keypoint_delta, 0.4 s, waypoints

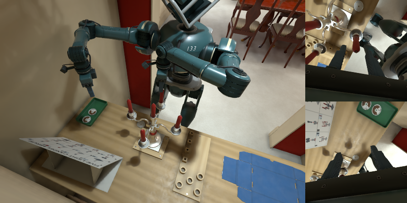R -302 600 580, -1 100 1, -30 -1 95, 66. L 54 594 602, -1 100 -4, 16 4 99, 46. Base. Camera 961, 1 77 64, 100 -1 0

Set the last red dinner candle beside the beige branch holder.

R500500500 L437440478490500504518501502 B500500500
